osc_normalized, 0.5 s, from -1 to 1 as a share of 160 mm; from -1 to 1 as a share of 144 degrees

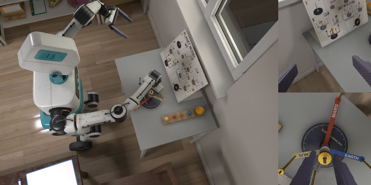R 587 -26 125, 0 0 -100, -63 78 0, 40. L 482 401 266, 69 -27 -68, -33 -94 4, 128. Base. Camera 387 -583 1646, 7 35 -93, 99 -14 3

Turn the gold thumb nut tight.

[0.000, -0.002, 0.005, 0.001, 0.002, 0.439, 0.37, 0.000, 0.000, 0.000, 0.000, 0.000, 0.000, -1.00, 0.000, 0.000, 0.000]
